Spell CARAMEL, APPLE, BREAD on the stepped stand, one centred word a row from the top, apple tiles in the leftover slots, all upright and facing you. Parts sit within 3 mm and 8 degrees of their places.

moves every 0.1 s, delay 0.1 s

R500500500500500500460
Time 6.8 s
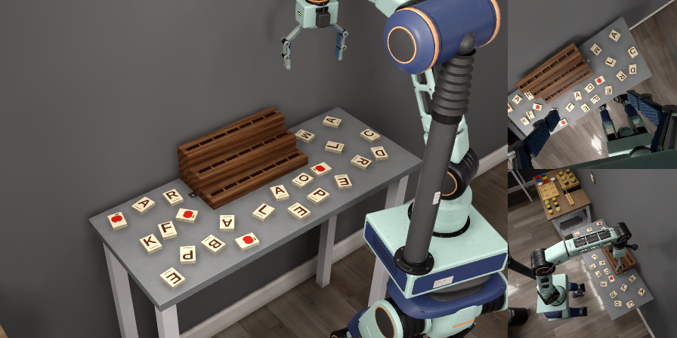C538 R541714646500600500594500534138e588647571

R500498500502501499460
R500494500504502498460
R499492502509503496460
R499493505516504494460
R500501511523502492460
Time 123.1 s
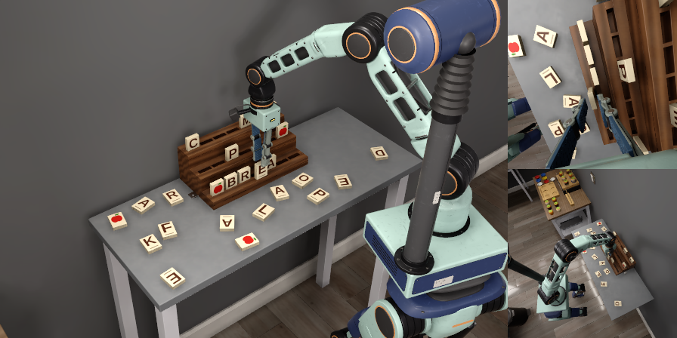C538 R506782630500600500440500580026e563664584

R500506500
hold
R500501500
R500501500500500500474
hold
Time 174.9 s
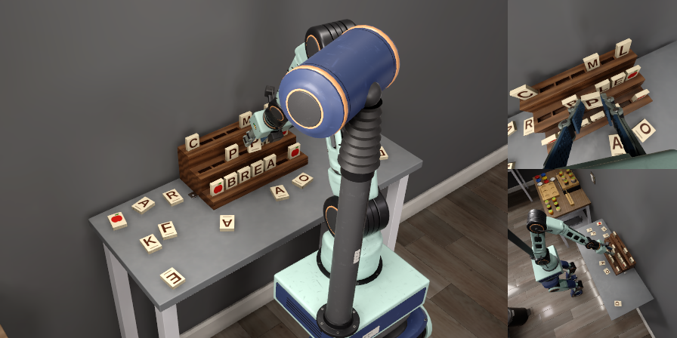C538 R502769635474577558590498543039e539647542

R495510504506487506500
R497512503502494503500
R500507503
hold
hold
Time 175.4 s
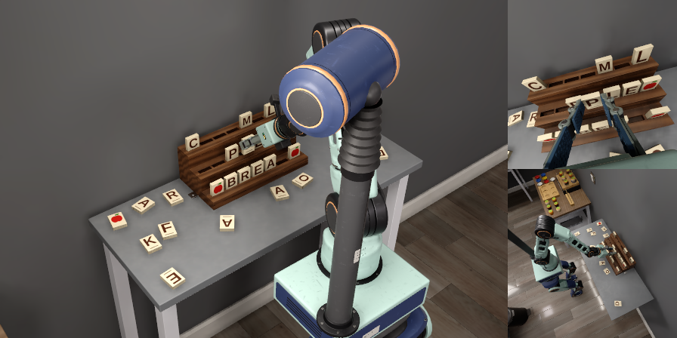C538 R500773637454567559579501561039e543651553

hold
R500501500
hold
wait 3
R500502500500501500500
R500504500
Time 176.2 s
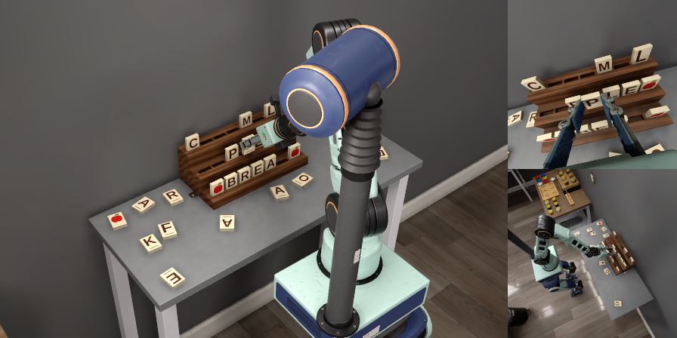C538 R500774637455567559579501561039e543651553

R500505500
R501505500
R501505500
R500504500
hold
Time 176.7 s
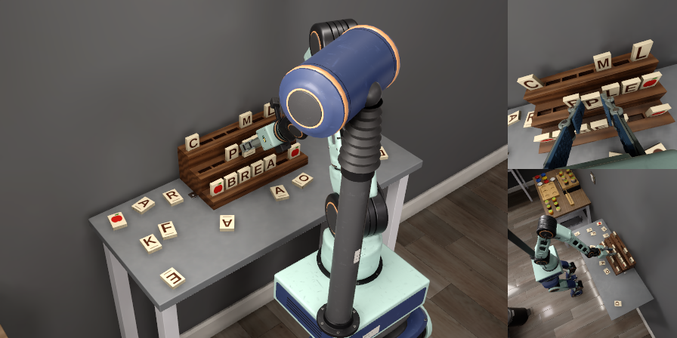C538 R500776637455567559580500560039e541652555

hold
R500502500500500499514
hold
hold
hold
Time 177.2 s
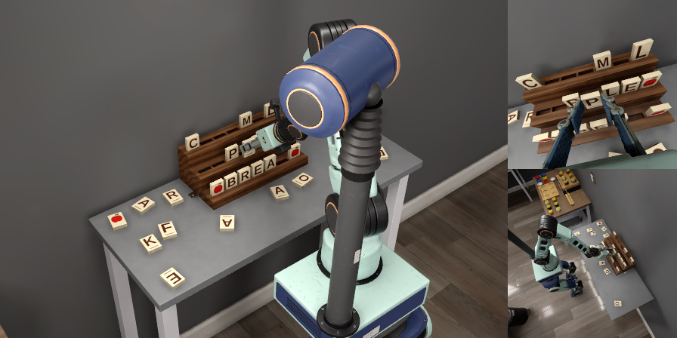C538 R500777637456567559580500560046e541653555

hold
hold
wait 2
R502495496
R505490493499501500500
R507484490496507500500
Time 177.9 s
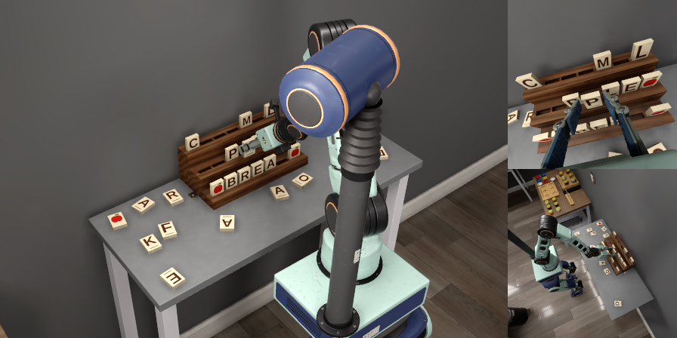C538 R500777637456567559580500560053e541652554

R507481490492515499473
R503483493490519499500
R499489498489521500500
R498493502489522500500
R495494502487525501500
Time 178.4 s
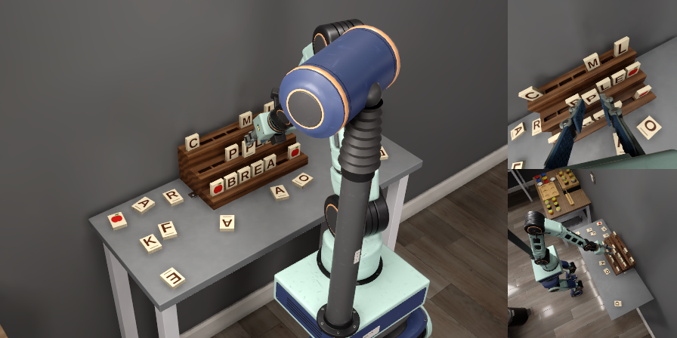C538 R503768633469574559591506541035e541646541

R494492504485529503500
R494493508484532504500
R493494511481536504500
R492496512479538505500
R493499511478537506500
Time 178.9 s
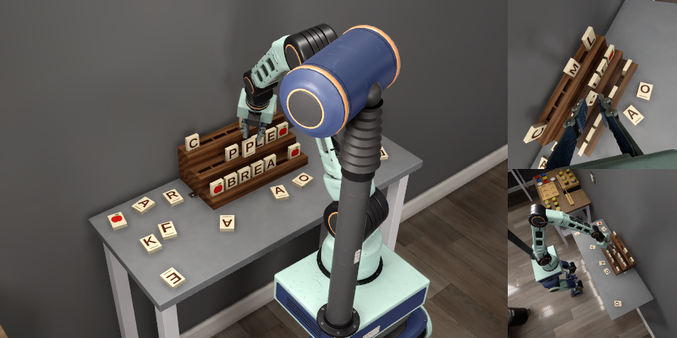C538 R500764636496591542596515477026e527650539

R495502510478535506500
R497504509480529505500
R498506506483522504500
R499507503489513503500
R500507501495506502500
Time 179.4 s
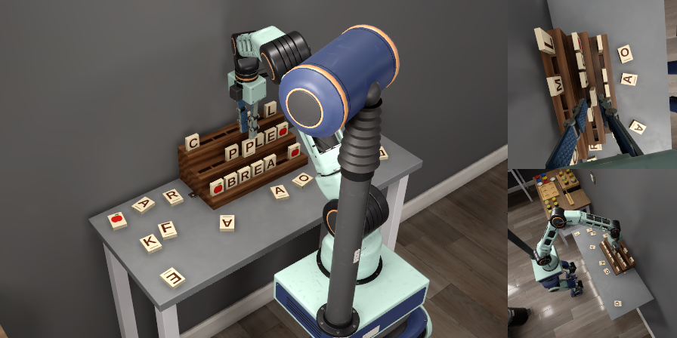C538 R497765641502600505565503424026e516663558

R500505500
R500502500500500500500
hold
hold
hold
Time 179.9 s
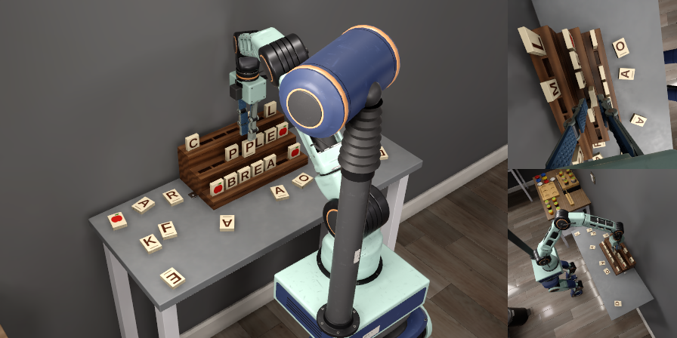C538 R496767641500600500560500420026e516666562

hold
hold
R501505500500501500500
R502511499501501501500
R502514499
R501513500
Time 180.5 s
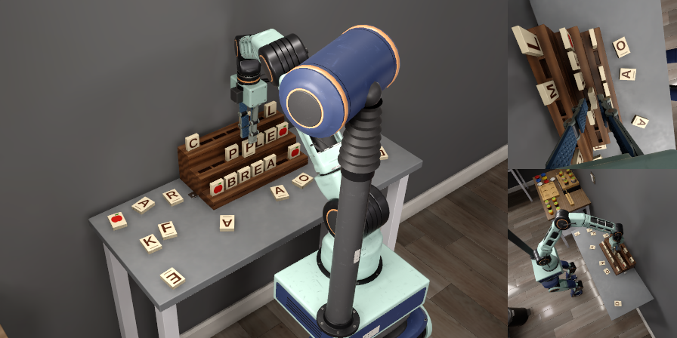C538 R497769641500600501560501420026e516666562

R500510500
R500506500
R500502500
hold
R500500500500500500474
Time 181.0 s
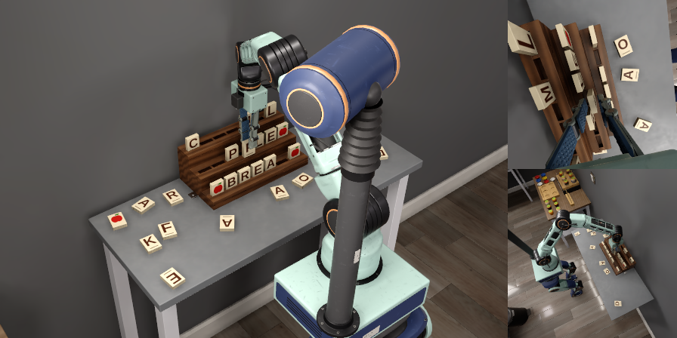C538 R497774641499600501560501420026e515667563

R500500500
hold
hold
hold
hold
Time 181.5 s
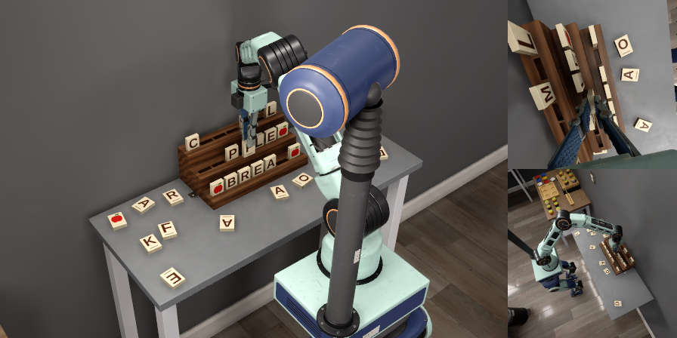C538 R497774641499600501560501420011e515667563

hold
hold
R499496501
R497493503
R495491507
R494493510
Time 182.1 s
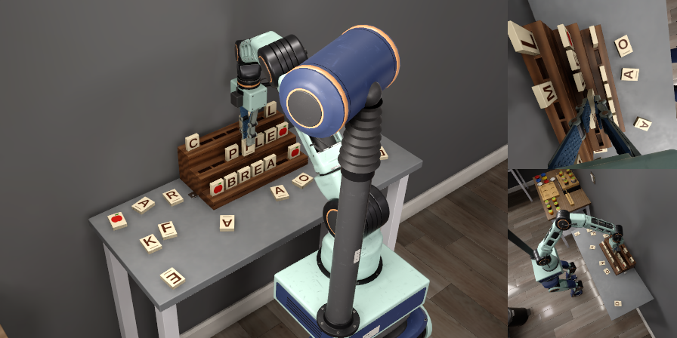C538 R497773642499600501560501420011e516667563

R495496508500499500500
R496499504
hold
hold
hold
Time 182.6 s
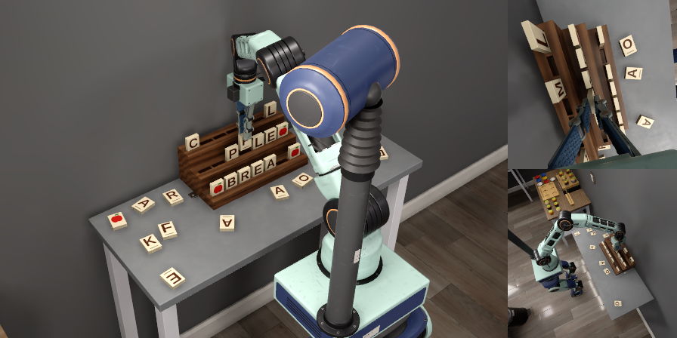C538 R494770645499600501561501420011e515669565

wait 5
R500502500499500501500
R500504500
R500505500
R500505500
R500505500
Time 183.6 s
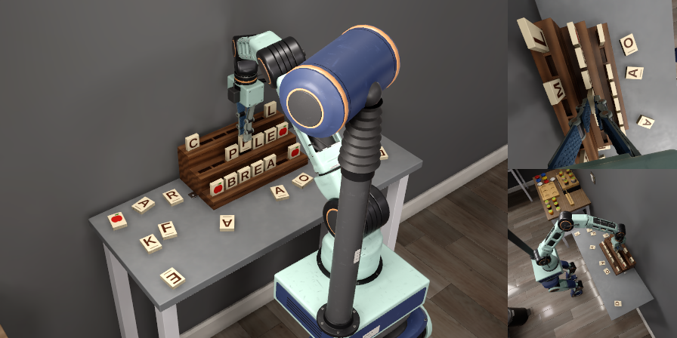C538 R494772645499600500561501420011e515670565

R500505500
R500505500
R500505500
R500505500
R500504500
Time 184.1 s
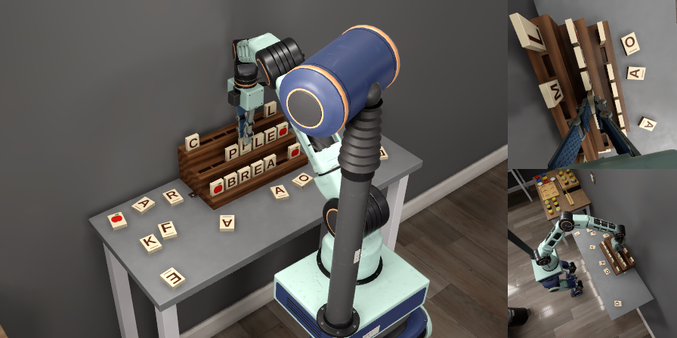C538 R494774645499600500561501420011e514671566

R500504500
R500505500
R500505500
R500504500
hold
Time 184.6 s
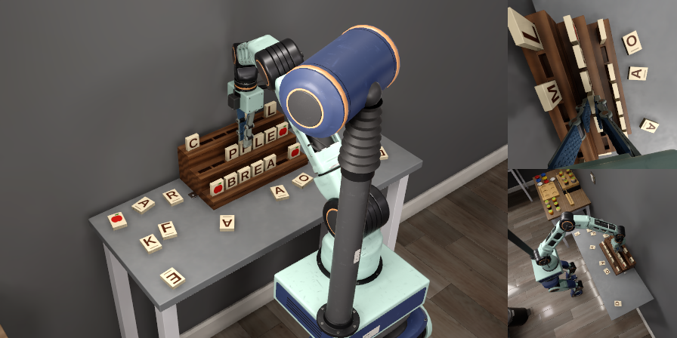C538 R494777645499600500561501420011e514672567

hold
hold
hold
R500501500500500500511
hold
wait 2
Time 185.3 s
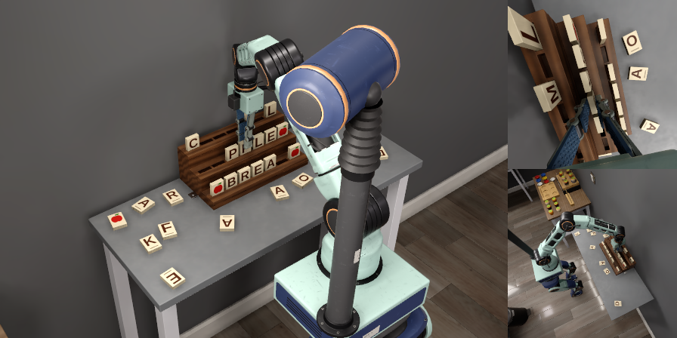C538 R494778645499600500561501420022e514672567

hold
hold
R500494500
R499487498500499500500
R495482488501494501500
R491482475502488501531
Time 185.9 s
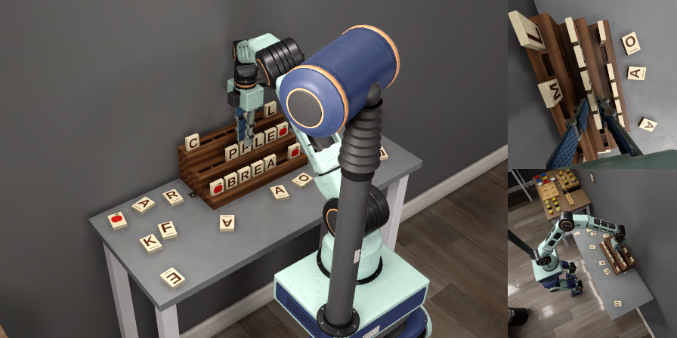C538 R494774644498600501562502421022e514671566

R486488460504480502500
R481495449505474503500
R479501444505474502500
R479504442505476501500
R479507442504479501500
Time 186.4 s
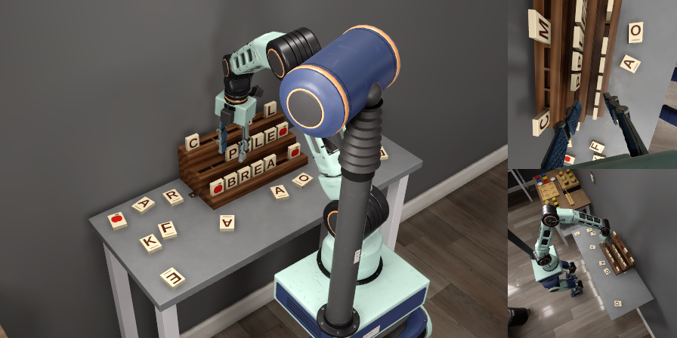C538 R485771619493599508588510453053e520656548

R478508441504480501500
R478509441504481501500
R478509441504482500500
R478510442504482500500
R479511443504483500500
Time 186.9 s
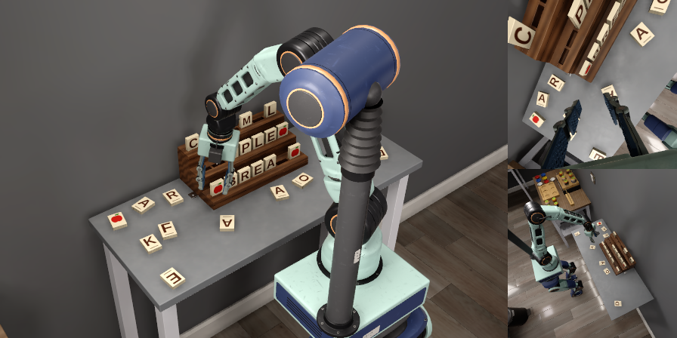C538 R473775588488598513598514489053e525648532

R479511441505482500500
R479511443505482500500
R479513443506480500500
R479514444507479499500
R479515443508476499500
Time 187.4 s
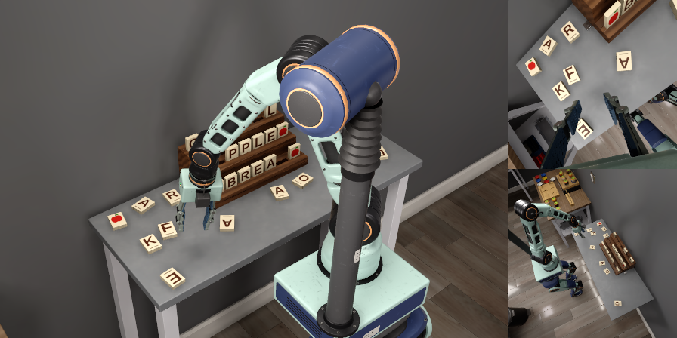C538 R461782556482597519596513525053e524646520

R480516446509474498500
R485515457509475498500
R488515466508477498500
R494514481505485499500
R498512492502492499500
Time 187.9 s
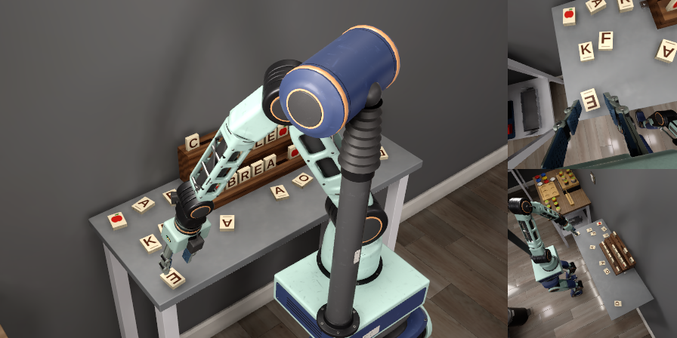C538 R452790532476594526576501565053e515650503

R500508498501497500500
hold
hold
hold
hold
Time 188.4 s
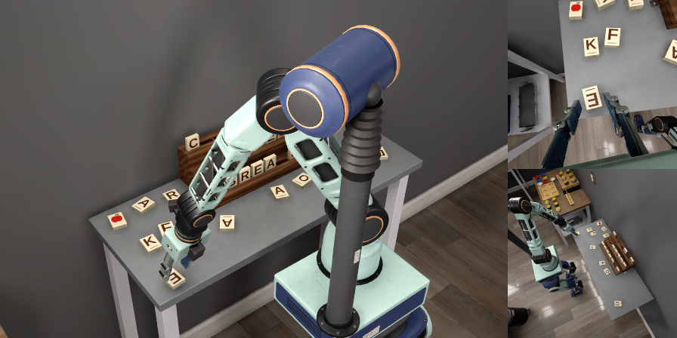C538 R452793531475593526573500568053e512652499

hold
hold
R499506500
R498513500
R498516500
R499515500
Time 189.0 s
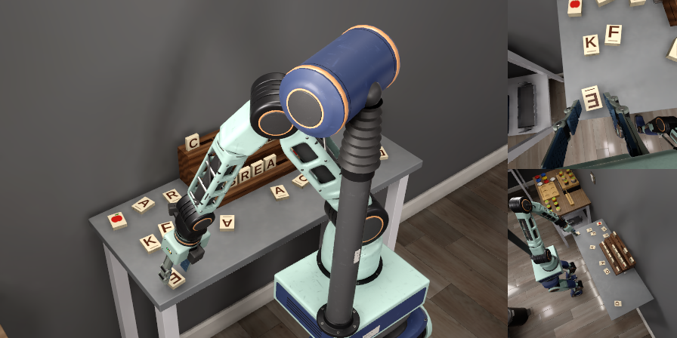C538 R452797531475593526573500568053e510654498

R500511499
R500507499
hold
R500501501
hold
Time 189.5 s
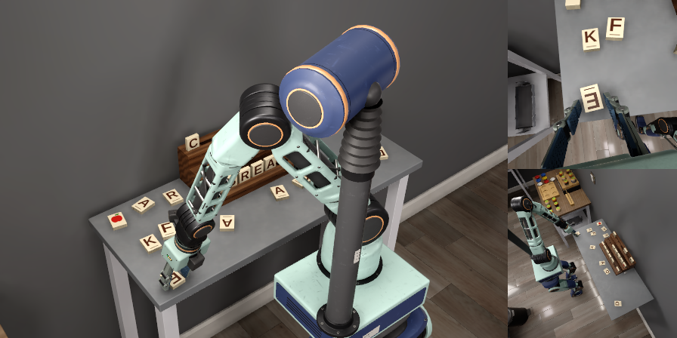C538 R451801531475593526573500568053e505658495

R500500500500500499477
hold
R500500500
hold
hold
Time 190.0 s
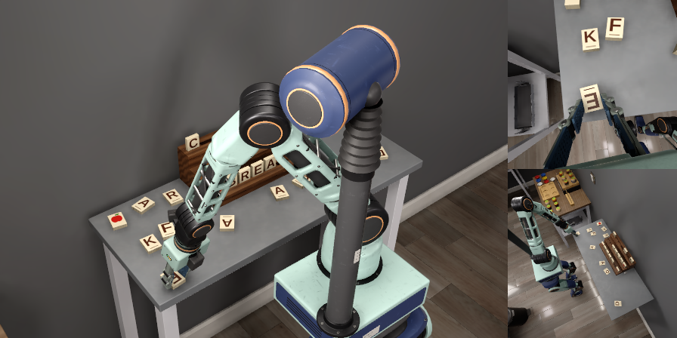C538 R452801531476594526573500568039e505658496

hold
hold
hold
R500494500
R500487501500502500500
R504479509498509499500
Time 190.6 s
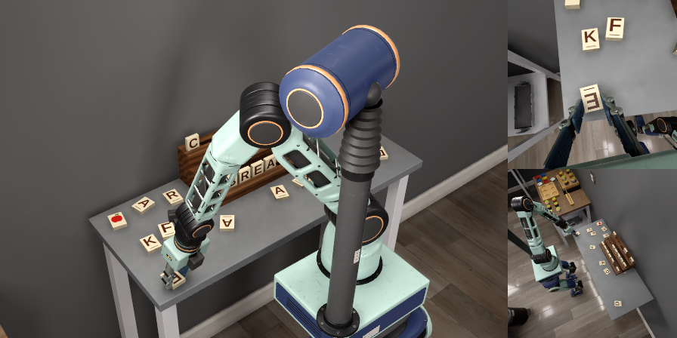C538 R451800531476593526573500568039e506657496

R507475518497517499500
R510475530494527498500
R513479538491535496500
R516481544489538496500
R518483546488537498500
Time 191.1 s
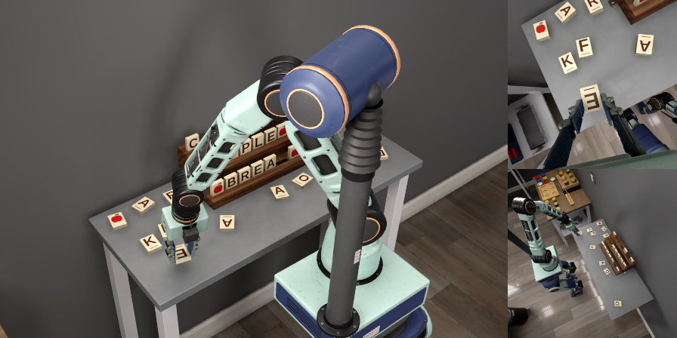C538 R456788543489596525594502535039e514651510

R520483548488534499500
R521484551487531500500
R521484553487530502500
R522484553488528504500
R524485553488526505500
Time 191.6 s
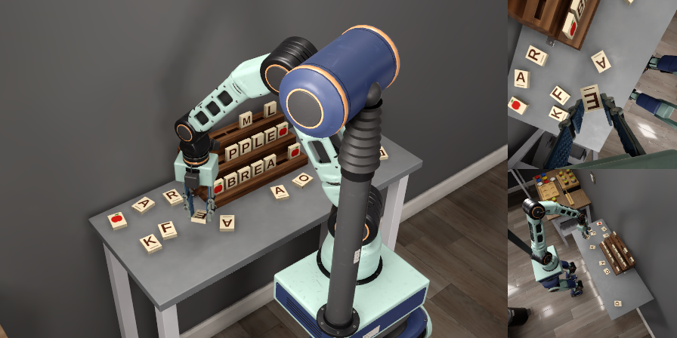C538 R467778570499600502596501471039e518650527

R525485554488526506500
R524486554489526507500
R525487554490526508500
R526487554490525510500
R525488552491525512500
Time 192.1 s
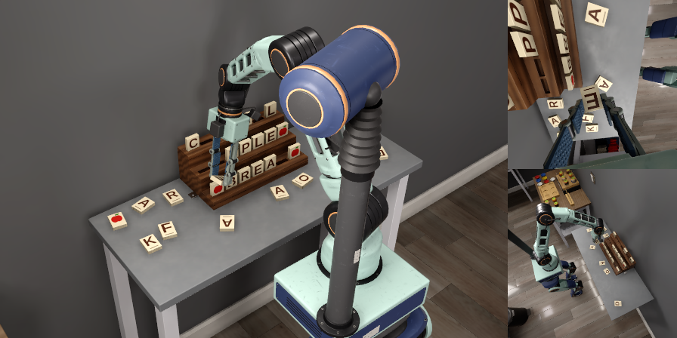C538 R480770600484597484570500429039e522653545

R526488553492526513500
R526489552493526514500
R525490551495527516500
R525491549497528517500
R524491546498529517500
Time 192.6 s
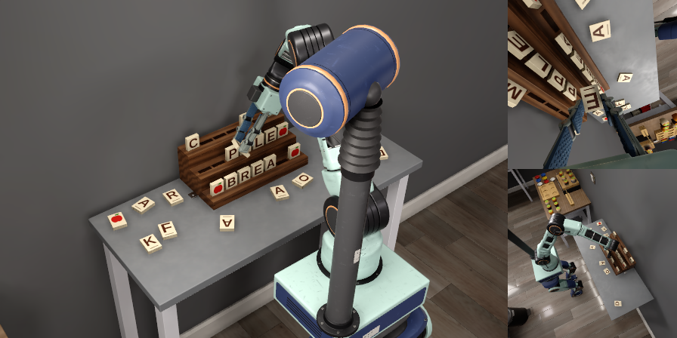C538 R493764625455588484534500406039e532660563

R522492544500530518500
R520494540502531519500
R518496536504532519500
R514498530506533517500
R511499525508534515500
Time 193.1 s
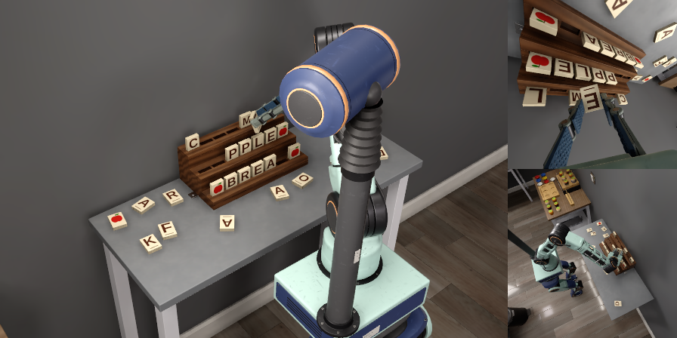C538 R506760652426563521473500404039e545661569

R507501518508531513500e500495494
R505504514507527511500
R502507511507522508500
R500508507505518505500
R498509504503511502500
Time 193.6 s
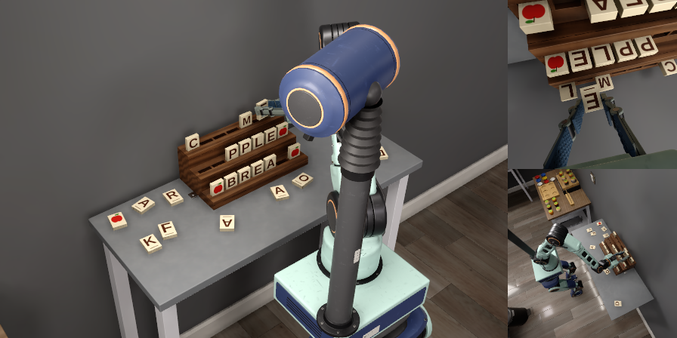C538 R511760662435542564430500429039e545660568

R498510502501505501500
R499507501
hold
hold
hold
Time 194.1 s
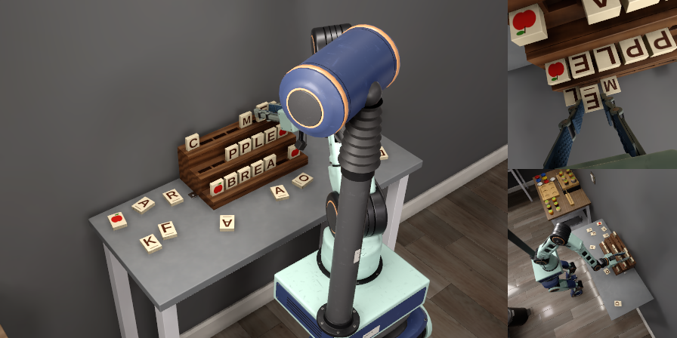C538 R510764664444536574420500440039e542662570

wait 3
R499501500501500500500
R499502500
R499503500501499500500
R499504500
R500505500
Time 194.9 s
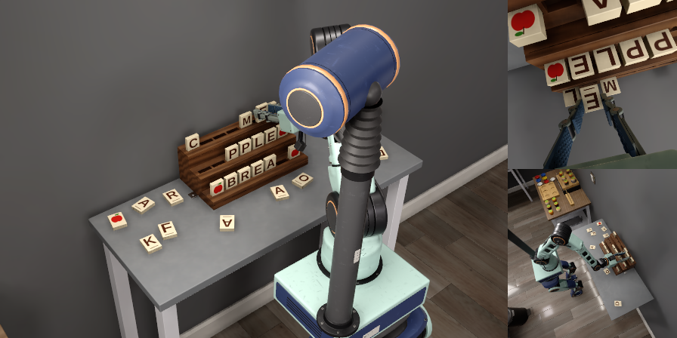C538 R510765664444536574420500439039e542663571

R500505500
R500504500
hold
hold
R500501500500500500514
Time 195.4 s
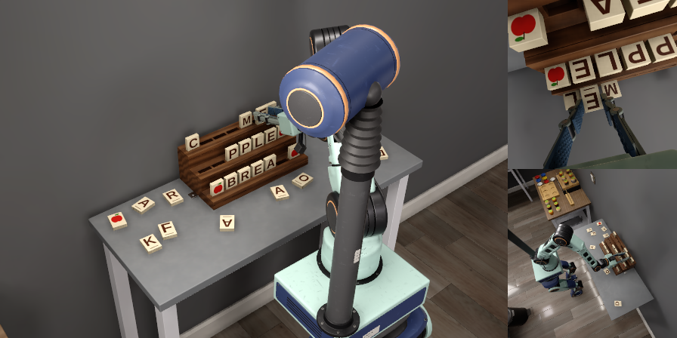C538 R510767664443535574421501439039e542665572

hold
hold
hold
hold
hold
R503497496
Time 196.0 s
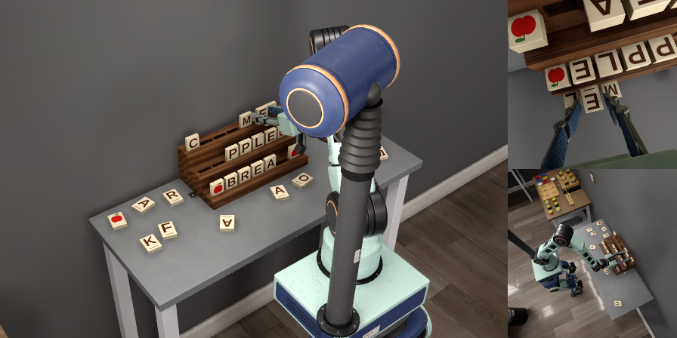C538 R510767664443535574421501439053e542665572

R506493491500500499500
R509489487500497492500
R510486486499494483500
R506485491498489474500
R500487497497485468473
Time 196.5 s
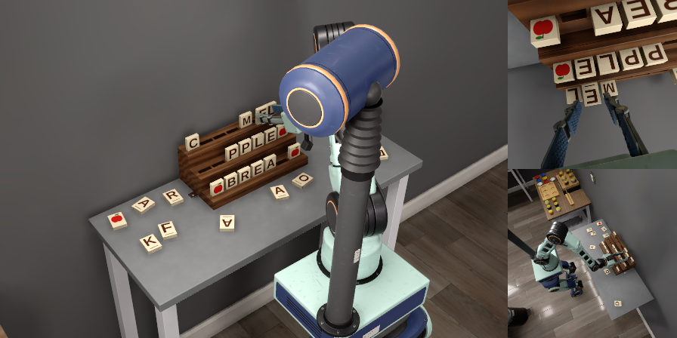C538 R513764660444540572423507437053e543658564

R499489502497485470500
R498490504497486474500
R498493505497487479500
R496494506497486481500
R495494506496483479500
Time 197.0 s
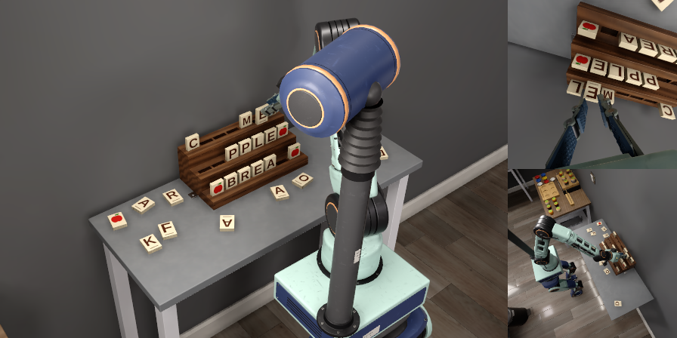C538 R513757659457571555456537418026e542651553

R494494507494480477500
R492495509491476474500
R492496511489472473500
R493497511487469474500
R494500510486468476500
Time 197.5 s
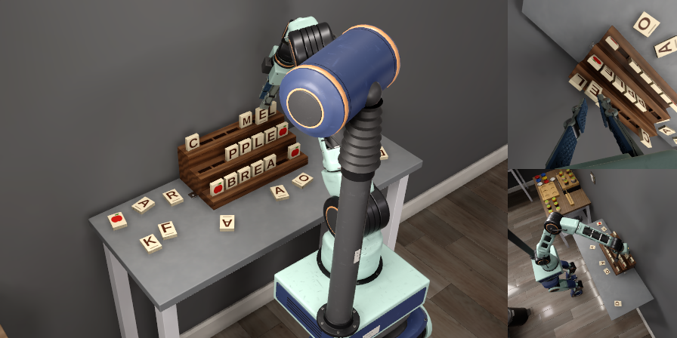C538 R509753664475592530510534406026e529659560

R495502508487471481500
R496504506488477487500
R498507503492485493500
R499509501495492497500
R499506499
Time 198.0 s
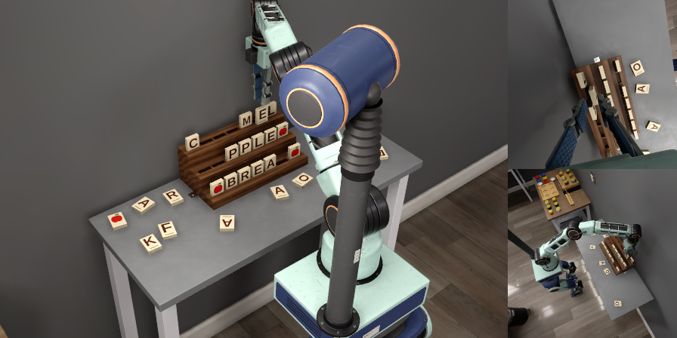C538 R506754668499600503558502419026e522681580

hold
hold
hold
hold
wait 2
R501505500500499500500
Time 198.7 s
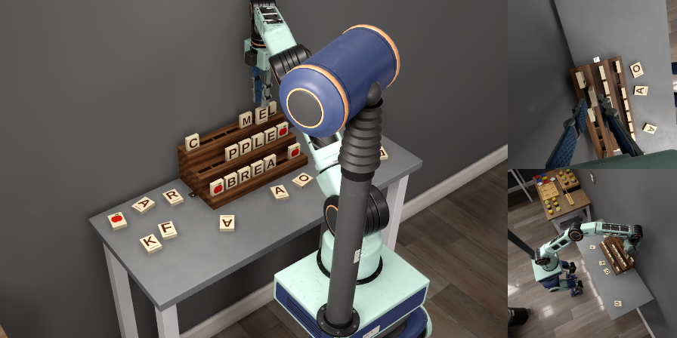C538 R506756668500600501560501420026e522682581

R501511500
R501515501500499500500
R500515500
R500511500
R499506500
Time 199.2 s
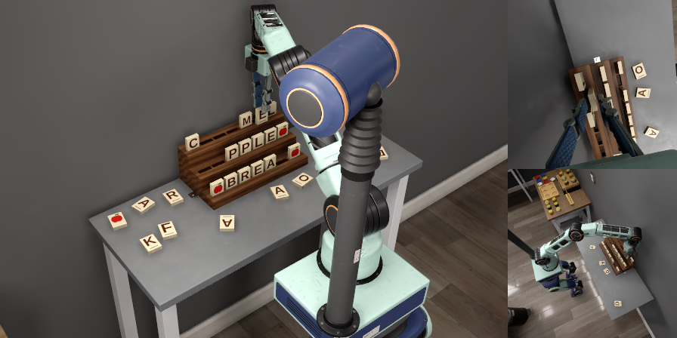C538 R507761668500600501561501421026e521683581

R500503500
hold
hold
R500500500500500500474
hold
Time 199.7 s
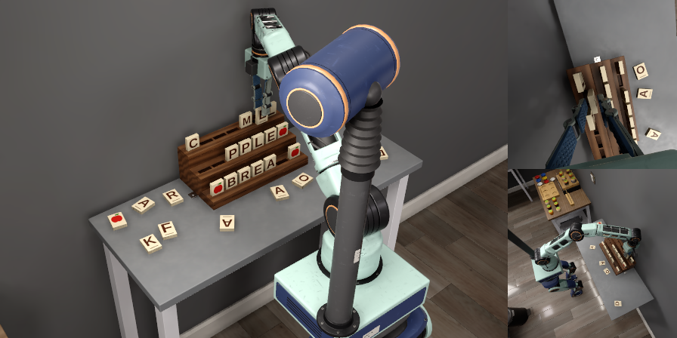C538 R507763668500600501561501421026e521683581

hold
hold
hold
hold
hold
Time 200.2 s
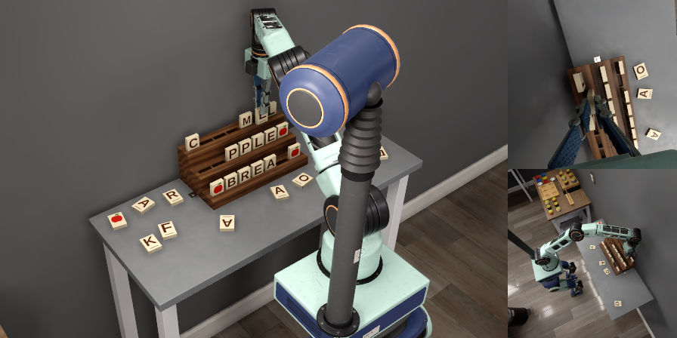C538 R507763668500600501561501421011e521683581

hold
R499496501
R498492503501500501500
R496491506502500502500
R495493507503500502500
